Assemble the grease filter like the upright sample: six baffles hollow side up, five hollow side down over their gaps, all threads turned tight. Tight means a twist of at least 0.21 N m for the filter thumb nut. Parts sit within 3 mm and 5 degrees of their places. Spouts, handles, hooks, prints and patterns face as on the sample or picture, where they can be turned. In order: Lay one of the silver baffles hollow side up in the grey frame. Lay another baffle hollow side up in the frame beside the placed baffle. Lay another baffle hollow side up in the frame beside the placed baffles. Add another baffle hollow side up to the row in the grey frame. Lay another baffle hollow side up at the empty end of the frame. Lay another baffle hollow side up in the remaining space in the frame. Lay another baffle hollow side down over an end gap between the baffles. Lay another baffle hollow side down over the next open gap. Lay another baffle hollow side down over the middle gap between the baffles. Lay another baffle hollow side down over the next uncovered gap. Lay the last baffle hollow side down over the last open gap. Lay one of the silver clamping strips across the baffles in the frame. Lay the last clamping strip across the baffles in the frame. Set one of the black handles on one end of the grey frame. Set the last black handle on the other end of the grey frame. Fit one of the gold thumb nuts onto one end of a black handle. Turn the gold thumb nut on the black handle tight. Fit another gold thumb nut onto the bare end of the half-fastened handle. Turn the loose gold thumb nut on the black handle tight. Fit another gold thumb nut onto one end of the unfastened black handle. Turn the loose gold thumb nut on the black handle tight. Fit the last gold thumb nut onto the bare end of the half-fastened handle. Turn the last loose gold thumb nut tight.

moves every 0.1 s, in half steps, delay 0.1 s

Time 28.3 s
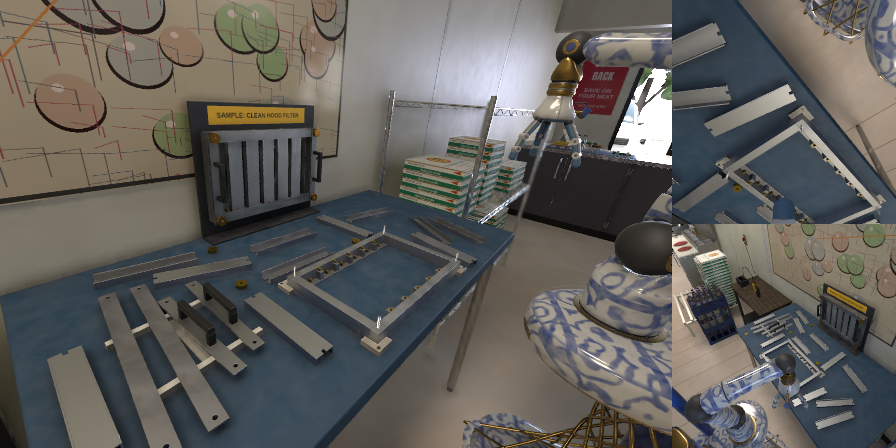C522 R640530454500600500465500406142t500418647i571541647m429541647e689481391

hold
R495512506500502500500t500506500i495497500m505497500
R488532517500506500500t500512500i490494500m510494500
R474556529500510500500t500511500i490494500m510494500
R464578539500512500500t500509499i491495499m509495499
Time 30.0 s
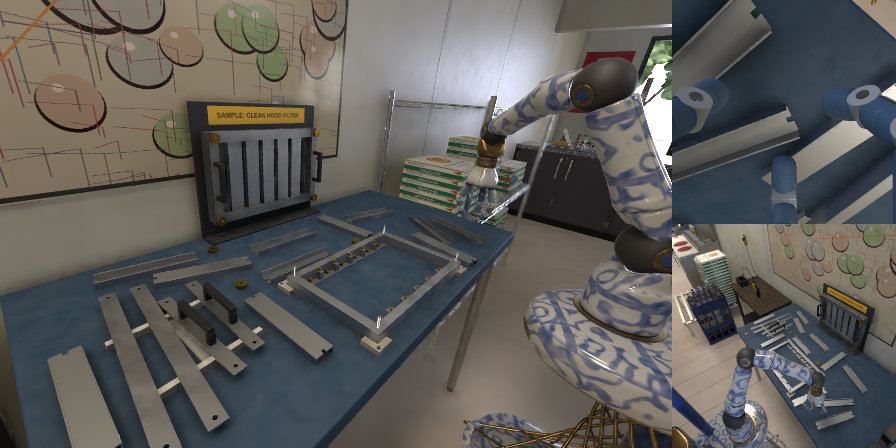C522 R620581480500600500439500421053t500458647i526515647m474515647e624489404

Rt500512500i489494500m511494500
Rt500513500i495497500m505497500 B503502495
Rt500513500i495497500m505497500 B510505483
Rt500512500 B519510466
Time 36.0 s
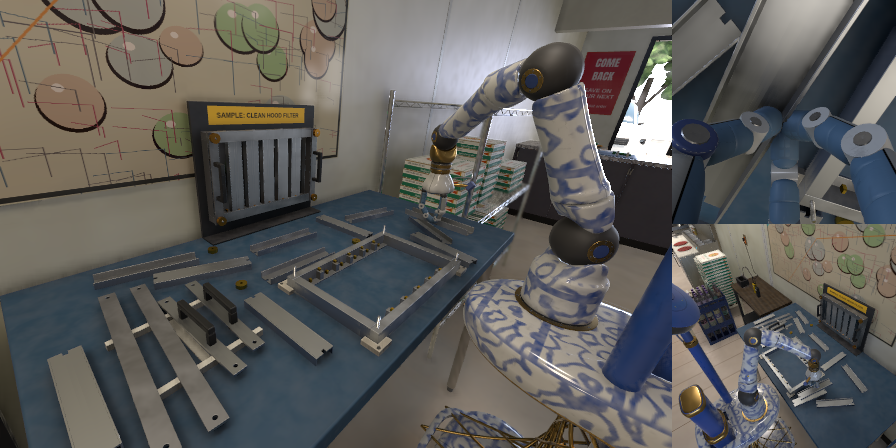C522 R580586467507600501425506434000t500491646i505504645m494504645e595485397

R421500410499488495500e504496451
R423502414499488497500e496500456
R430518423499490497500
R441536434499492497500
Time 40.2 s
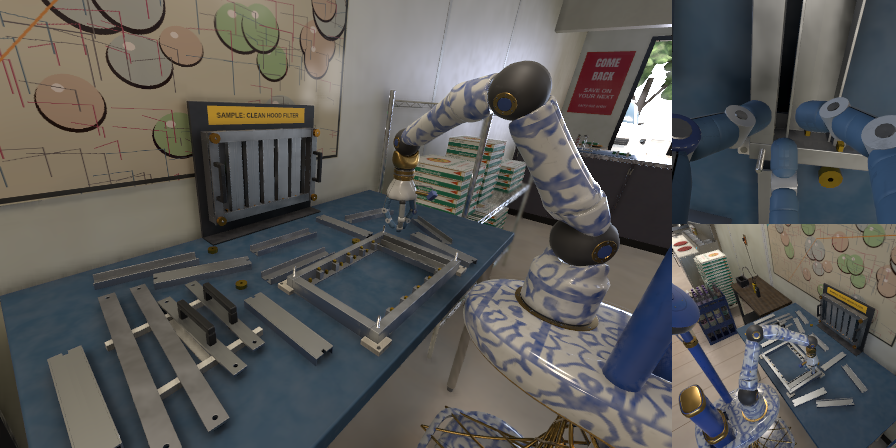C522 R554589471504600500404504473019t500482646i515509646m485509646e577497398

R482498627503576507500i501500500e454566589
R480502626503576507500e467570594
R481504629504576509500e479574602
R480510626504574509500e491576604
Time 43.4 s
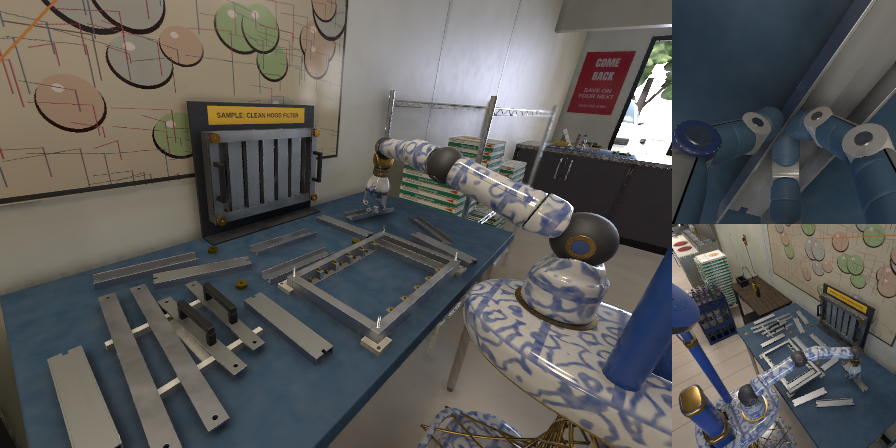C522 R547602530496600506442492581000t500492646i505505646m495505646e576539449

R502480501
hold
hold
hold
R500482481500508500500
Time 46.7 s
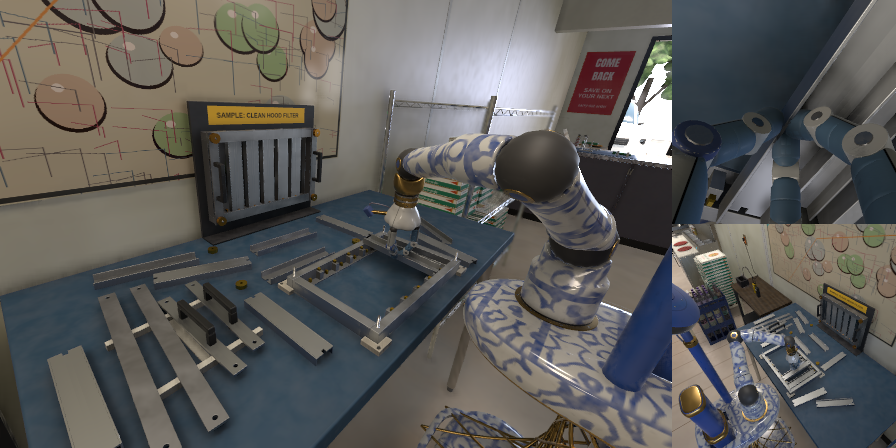C522 R550599434501600508567493574000t500492646i505505646m495505646e569519351

R501512498499502497500
R499516502496500495500
R498518503494500494500
R499520502
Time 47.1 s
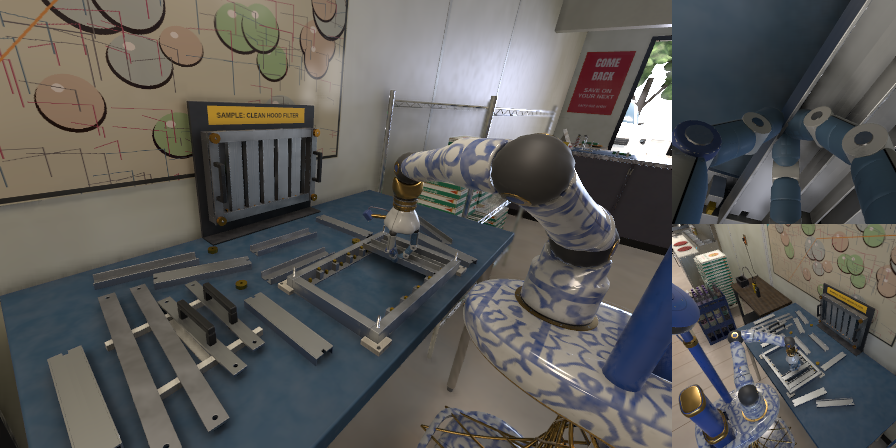C522 R550602434504600506567492573000t500492646i506504646m495505646e567521353

R500518500498500499500
R500514500
R499512502
R500508500
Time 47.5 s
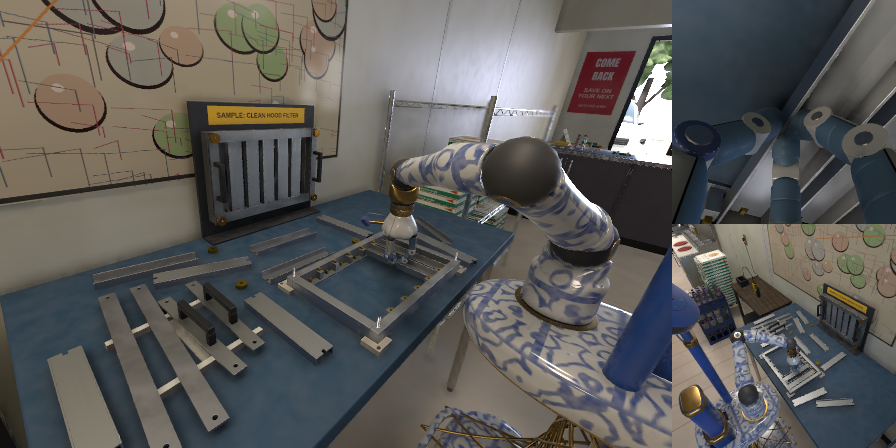C522 R550605434505600505567493573000t500492646i505504646m495505646e566522354

hold
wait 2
Rt500513493i485490490m515490490
R500498500t500505498i495497497m505496497
Rt500499500i501500500m499500500
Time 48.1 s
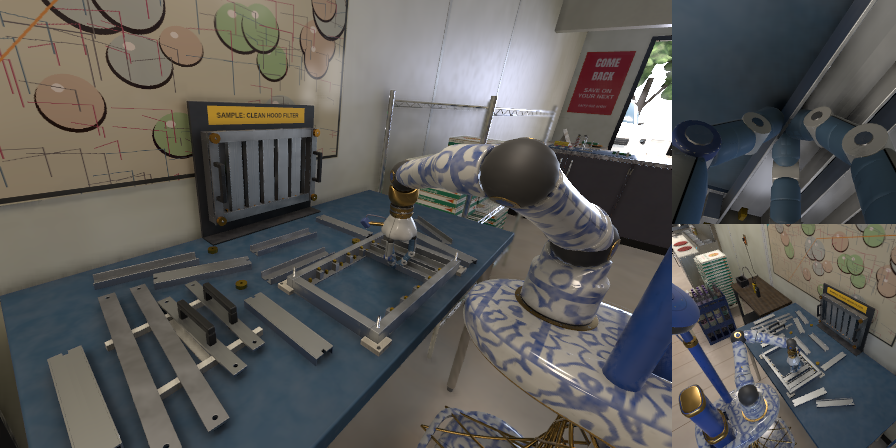C522 R550606434505600505567493573000t500491647i506505646m494505646e566522354

R500496500t500499500i501500500m499500500
R500494500t500498499i501500499m499501499
R500490500t500498499i502501499m498501499
R500480500t500496499i504502499m496502499
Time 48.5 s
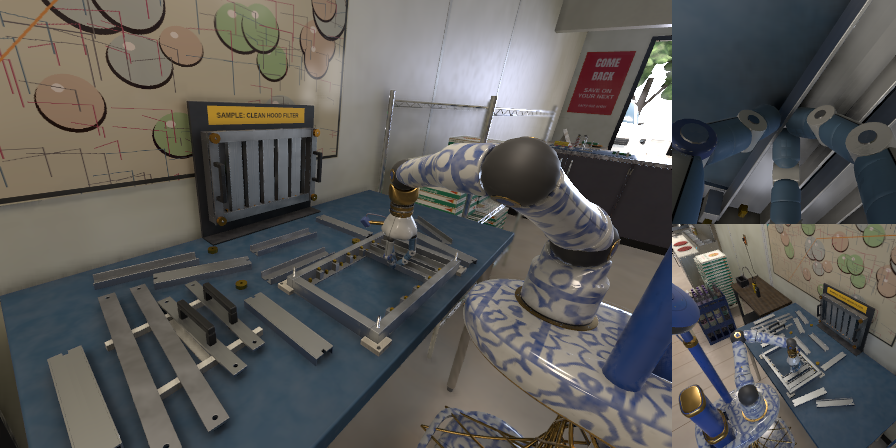C522 R550605434505600505567493573005t500488646i508506646m492506646e566522354

R502472504t500498500m497501500
R510468518500504500500t500495501i507503501m494502501e498494511
R520468537500508500500t500496500i505502501m495502501
R535464563499514502500t500497500m495502501
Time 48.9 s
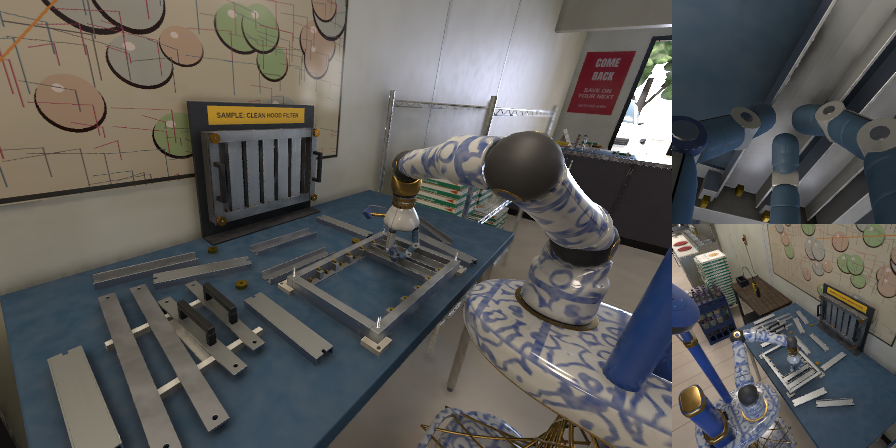C522 R552598438505600505570493571016t500483647i514509646m487508646e566520356

R547462582499518502500
R555470594499520502500i501500500e479486585
R556484597499520502500e477494596
R558492602499522502500e480496603
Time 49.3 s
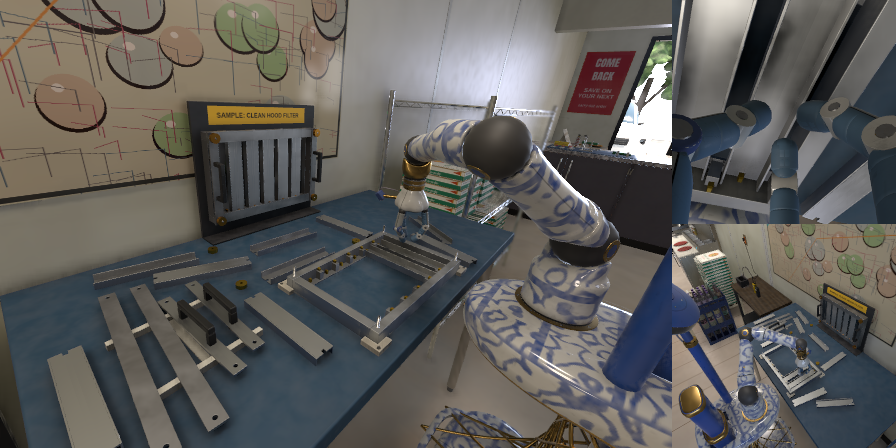C522 R563592457504600503579495561020t500482647i515509647m484509647e562516374

R558498602499522502500e487500607
R559500601499522502500e493506608
R559502601501522503500e499508607
R559504601501522503500e506512611
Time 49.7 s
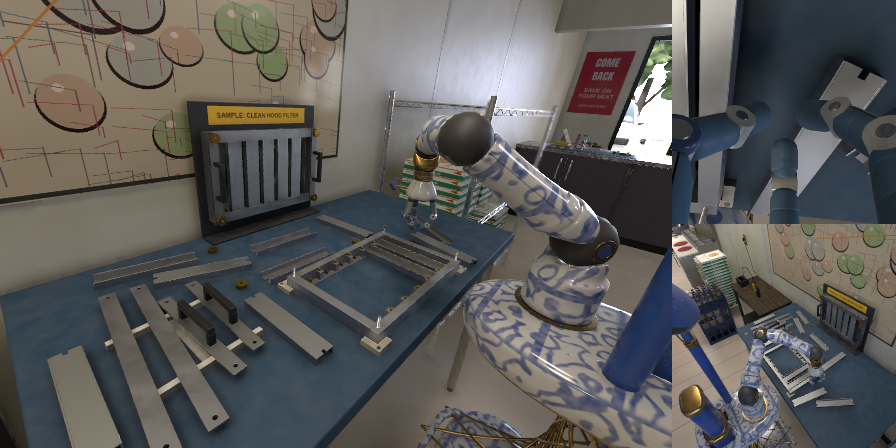C522 R576592478503600501588497547020t500482647i515509647m484509647e560517398

R557510600501522503500e512518608
R555520594501522503500e516526605
R551530586501520503500e519530596
R539530568501514503500e518526574
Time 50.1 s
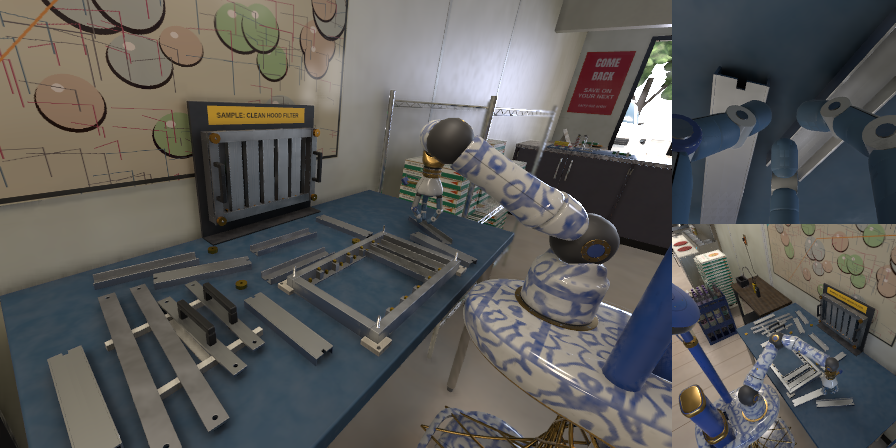C522 R588596499501600499595499532020t500482647i515509647m484509647e564522421

R524524545501510503500e513520548
R510514522
R503506507
hold
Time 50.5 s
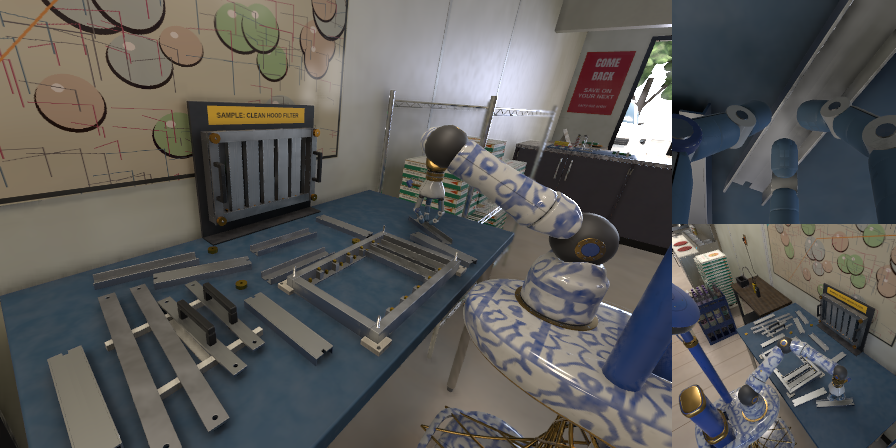C522 R591600505500600499596500528020t500482647i515509647m484509647e566525428

hold
hold
hold
R500514500
R503528499502500501500
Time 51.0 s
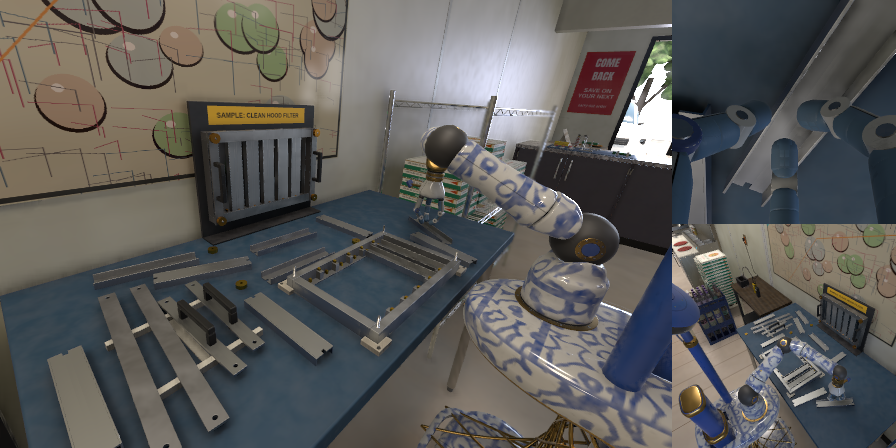C522 R591601505500600500596500528020t500482647i515509647m484509647e566525428

R503532499
R503526499t500503500i498499500m503498500
R500516500t500505500i496497500m505497500
R500508500
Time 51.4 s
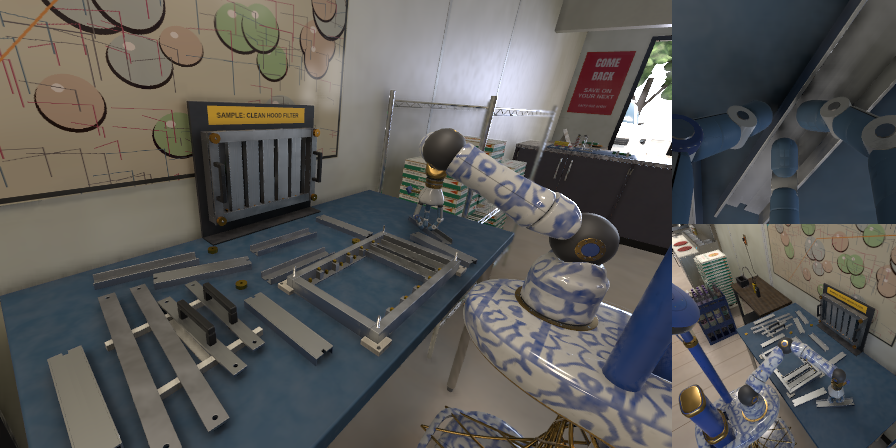C522 R591606505499600500596500528016t500485647i514508647m486508647e565527429

R500502500t500505500i496497500m505497500
Rt500505500i495498500m505497500
Rt500505500i495498500m505497500
Rt500499500i495497500m505496499
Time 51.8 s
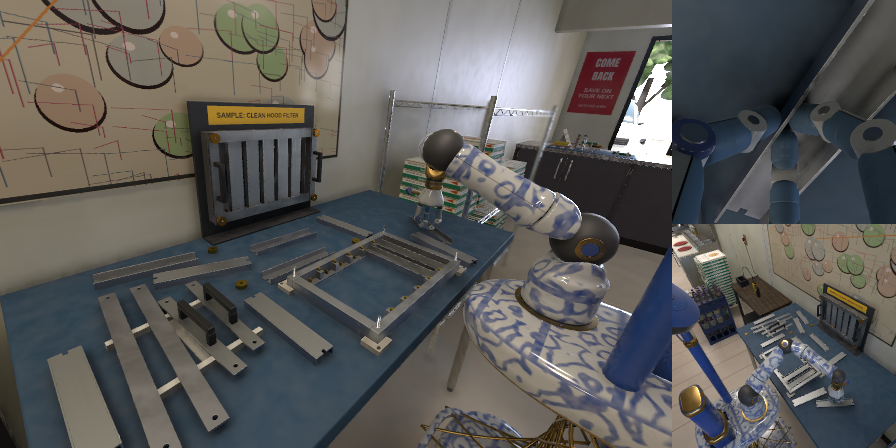C522 R591606505499600500596500528005t500490647i509506647m491506648e565527429

Ri495496500m501499499
Rt500503499i498498499m503498499
Rt500511495i492495494m510494493
R500496500t500517492i484490488m518489488
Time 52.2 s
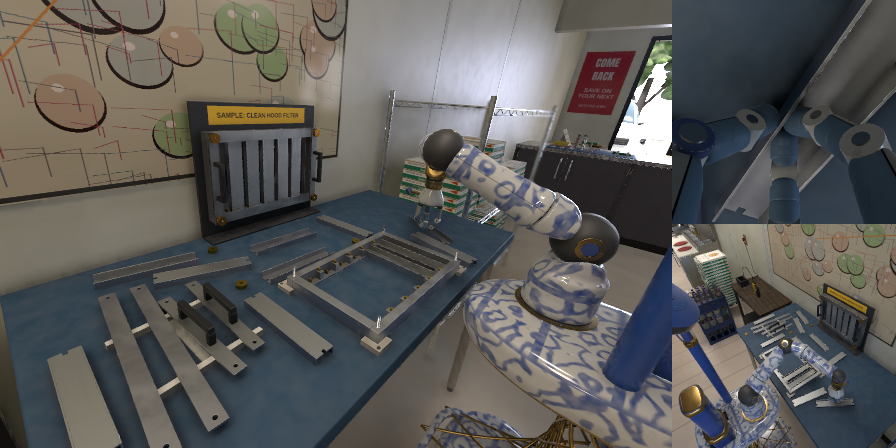C522 R591606505499600500596500528002t500490647i507505647m493505647e565527429

R500476500t500519489i479487483m522486483
R500452500m521487484e504484493
R500432500i480488485e506478490
R500420500
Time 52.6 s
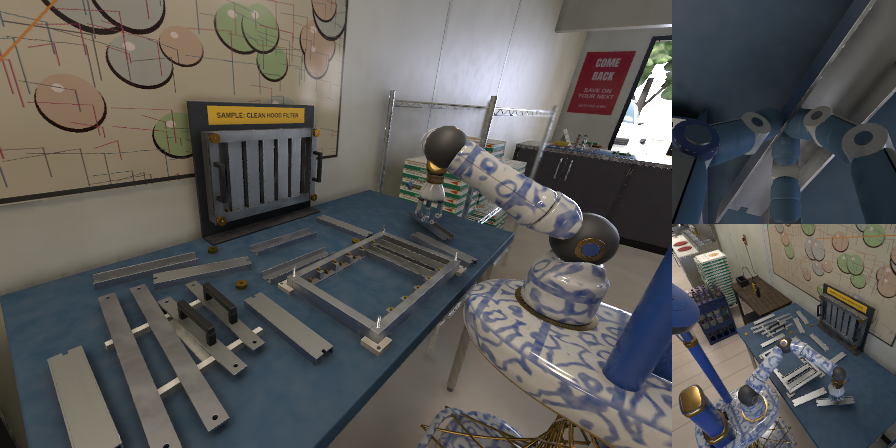C522 R591598505499600501596500528000t500491646i506504646m495504646e566524427

R500424500t500517490
R500442500
R500468500
hold
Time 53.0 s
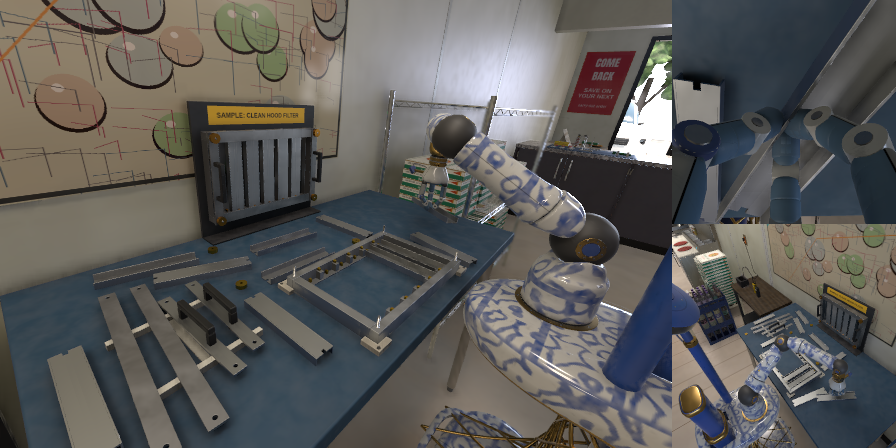C522 R591585505499600501596501528000t500491646i506504646m495504646e569518426

hold
hold
B500502500
B500507500
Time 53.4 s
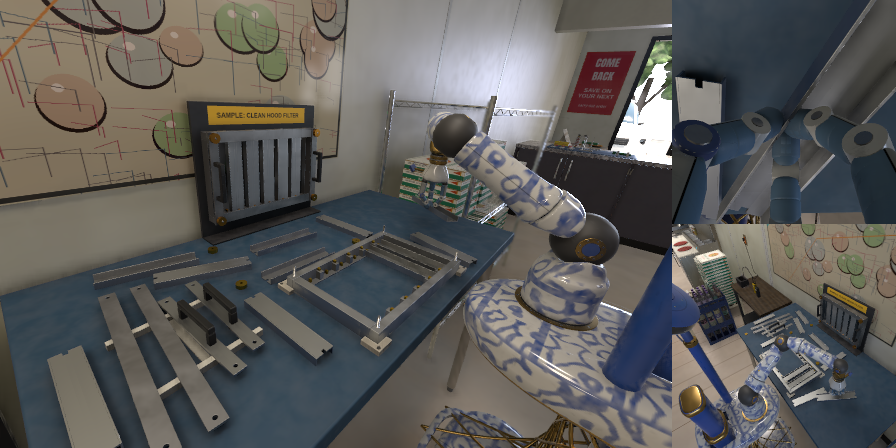C522 R591585505499600500596501528000t500491646i506504646m495504646e568518426

B500515501
B500523501
B500531501
R498498499501500498500 B500537501
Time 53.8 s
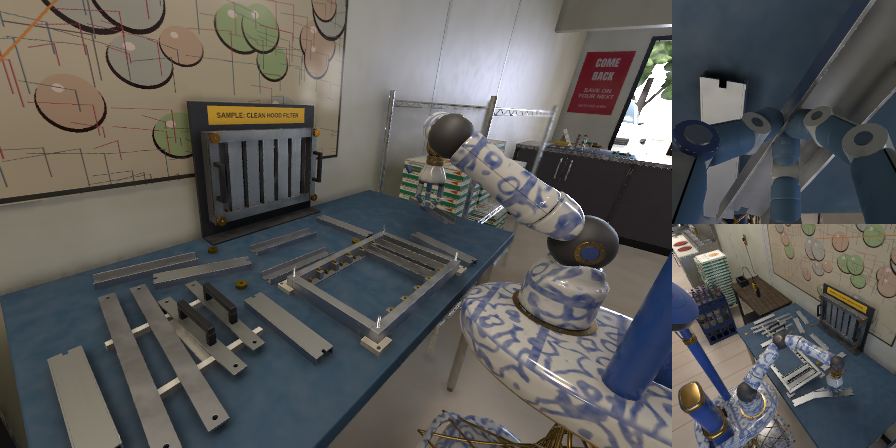C522 R585585498499600500596501528000t500491646i506504646m495504646e562518419

B500542502
R500500500 B500547502
B500551502
B499553502
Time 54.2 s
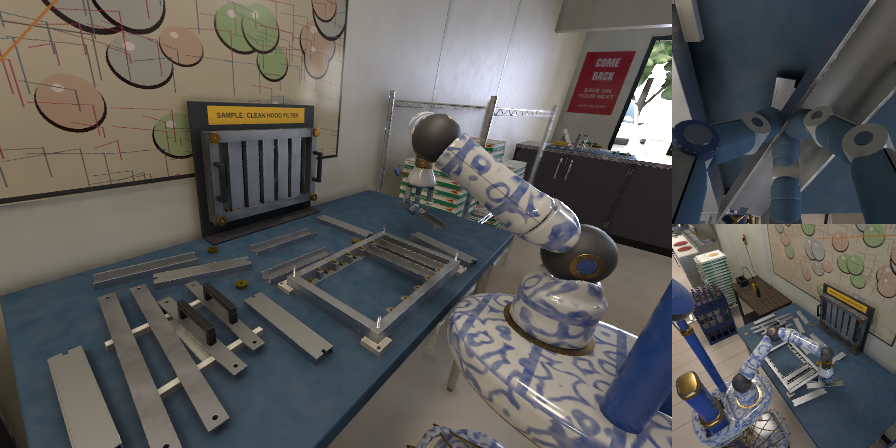C522 R571586483500600501596500529000t500491646i506504646m495504646e549518404

B499556502
B500556502
B500554502
B500552502
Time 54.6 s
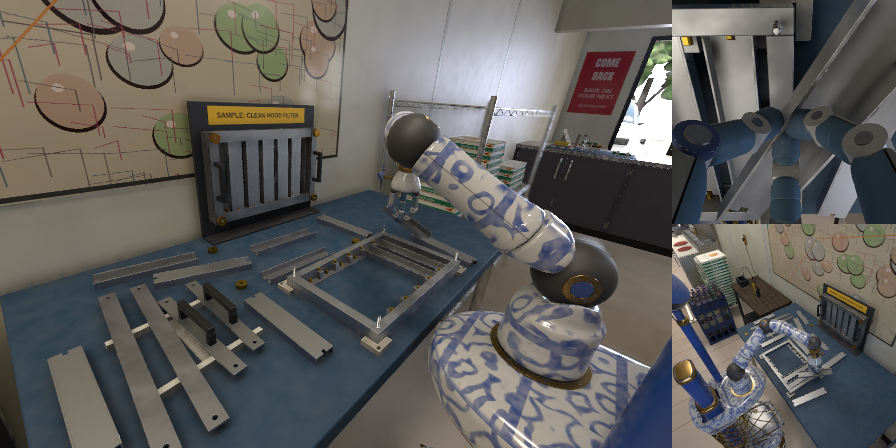C522 R554586465500600501596500529000t500491646i506504646m495504646e532518385

B500549502
B500545502
B500539502
B500533501
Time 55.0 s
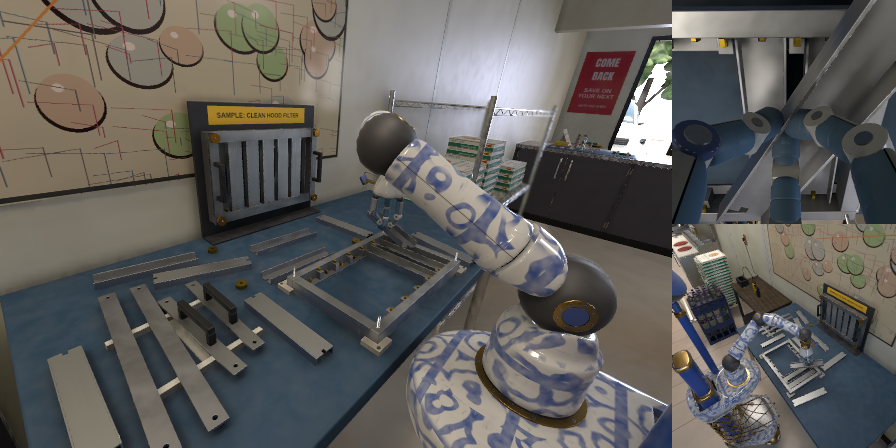C522 R540586450500600501595500530000t500491646i506504646m495504646e519518370

B500527501
B500520501
B500512501
hold
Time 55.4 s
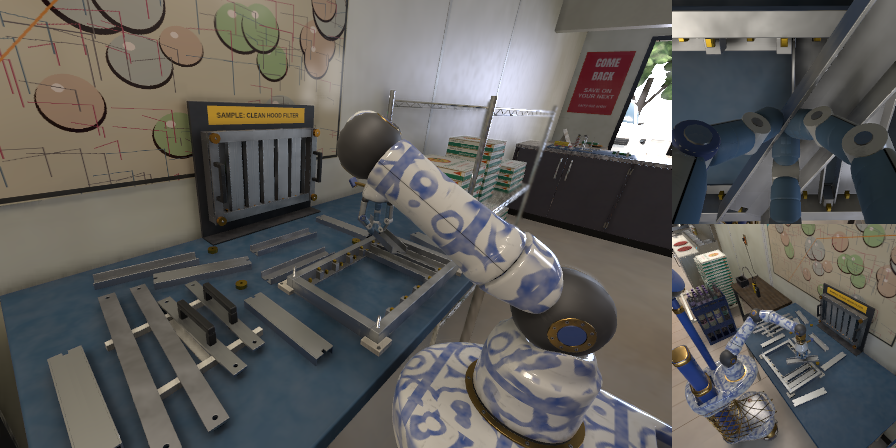C522 R534585443500600501595500530000t500491646i506504646m495504646e513518363

hold
R505494484501488498500
R508490465504474498500
R515492443507460497500
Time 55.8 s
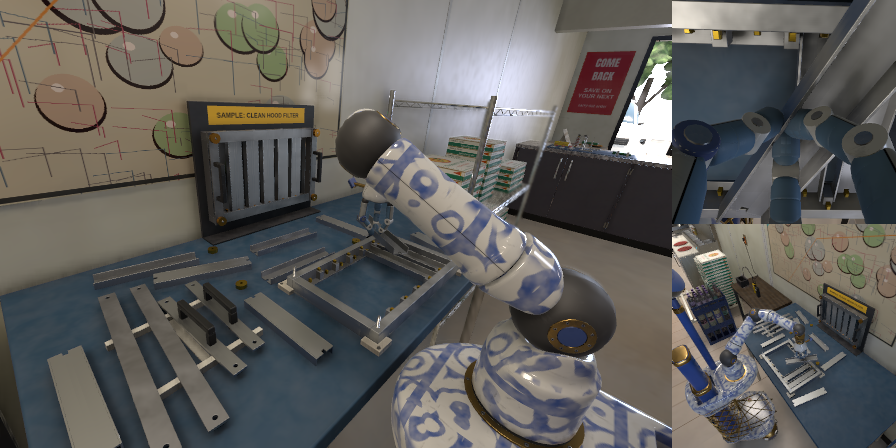C522 R535585439501600502592499539000t500491646i506504646m495504646e513516359

R521500430507450497500
R519524429507448497500e500468429
R517546440505454496500
R512550463503470495500
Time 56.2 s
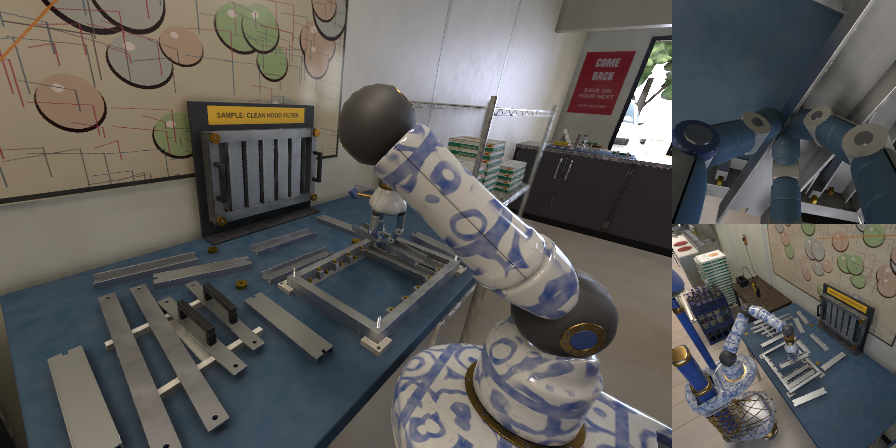C522 R539590425501600508573494569000t500491646i506504646m495504646e513509345

R507542478501484498500
R501526491500494500500
hold
hold
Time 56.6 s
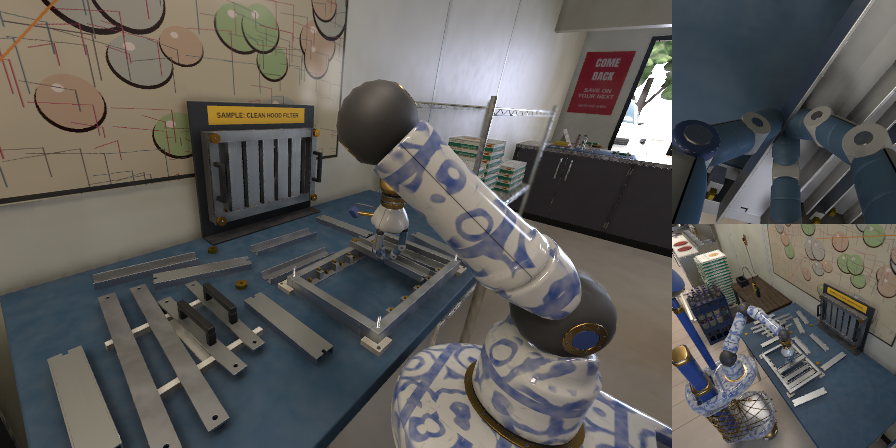C522 R539596423501600509567493574000t500491646i506504646m495504646e513509344

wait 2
R503502499
R506506499501502498500
R503510499
R501510498
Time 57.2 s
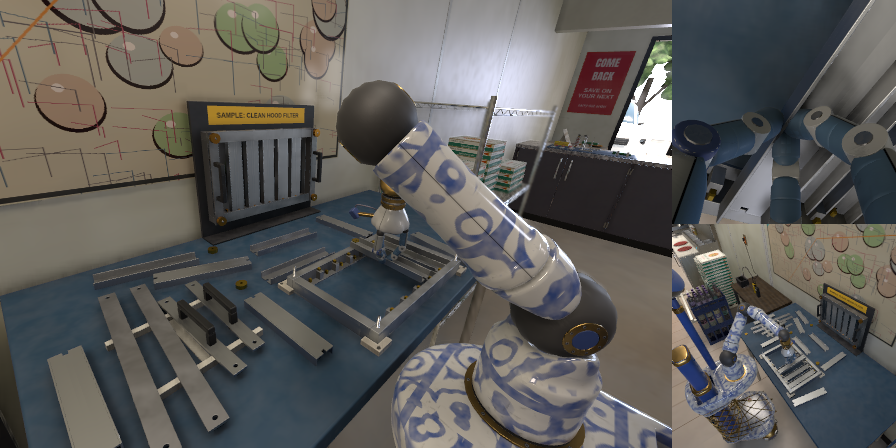C522 R540597423502600509568492573000t500491646i506504646m495504646e512509344

R504508498
R505506496
R502508497
R500510500498500499500
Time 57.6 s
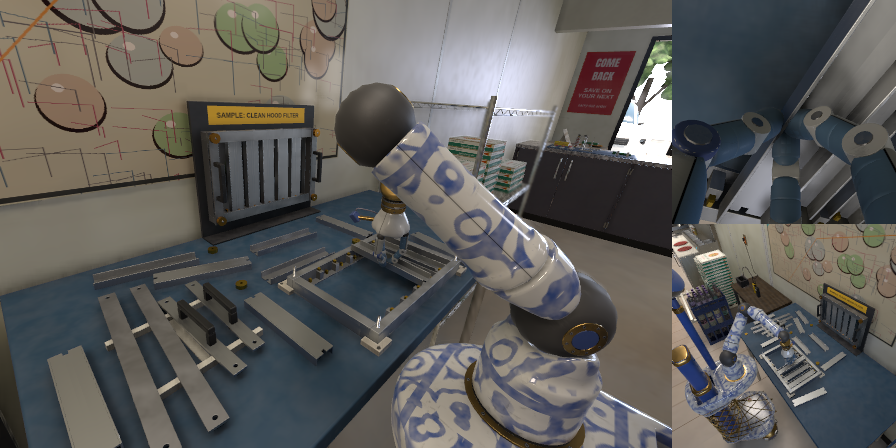C522 R540599422502600509568492573000t500491646i506504646m495504646e512509344

R499516502496500495500
R499520502494500494500
R499520502496500495500e488520511
R499516502e490516508
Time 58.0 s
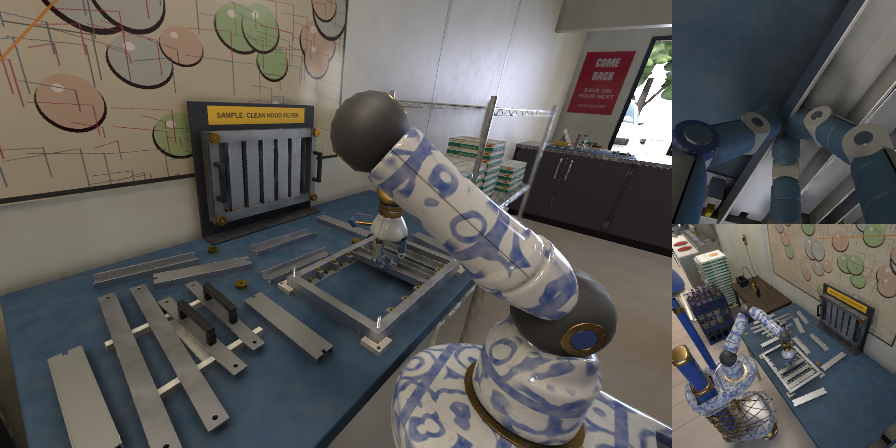C522 R540603422505600506568493573000t500491646i506504646m495504646e510513347

R500514500e494510506
R500514500
R500508500
hold
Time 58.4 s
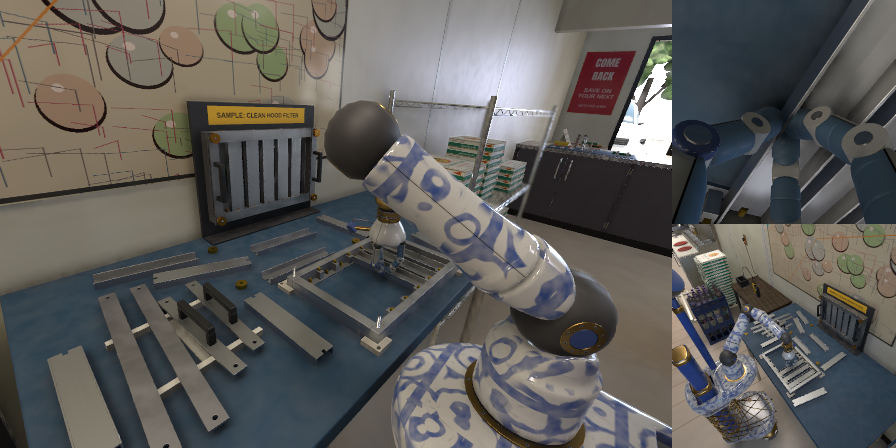C522 R540606422505600506568492573000t500491646i506504646m495504646e509515347

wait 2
Rt500509495i490493493m511493493
R500498500t500499500i499500500m501500500
R500496500i501500500m499500500
R500496500t500499500i501501500m499501500
